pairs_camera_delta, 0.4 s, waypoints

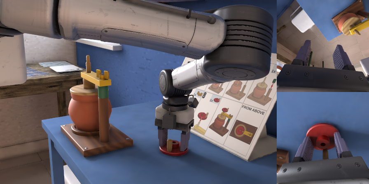R 99 142 840, 0 97 25, 88 12 -46, 52. L -93 -301 1015, 0 97 25, -27 25 -93, 56. Camera 373, 0 -97 -25

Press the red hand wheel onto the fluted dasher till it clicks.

R: position x=+0 y=+0 z=+0 rotation rx=+0.0 ry=-0.2 rz=+0.0 grip=-37
